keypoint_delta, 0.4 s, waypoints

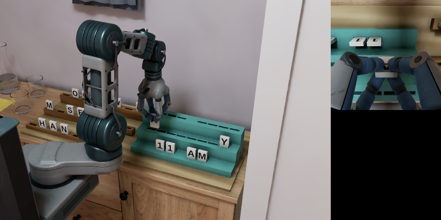R -48 741 1214, 0 100 3, -36 -3 93, 15, tips 0 -17 157, 17 0 157, 0 17 156, -17 0 157. Base. Camera 917, -1 51 86, 100 1 0

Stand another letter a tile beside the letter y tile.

R641488462499500517510500489t500508496i490500494m500490495r512500494 B500500500
